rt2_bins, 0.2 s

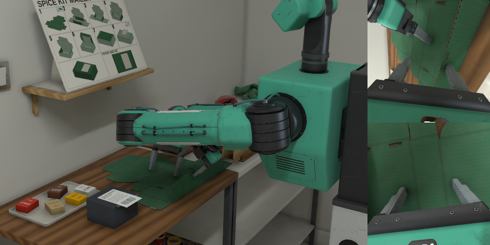R 627 -98 838, -1 42 -91, 100 1 0, 100. L 497 -64 904, 69 -1 -72, -72 -1 -69, 76. Base. Camera -468 1474 1652, 51 -80 -31, -84 -54 1

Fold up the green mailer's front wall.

0 128 128 128 128 128 128 23 136 127 119 127 105 128 79 128 128 128
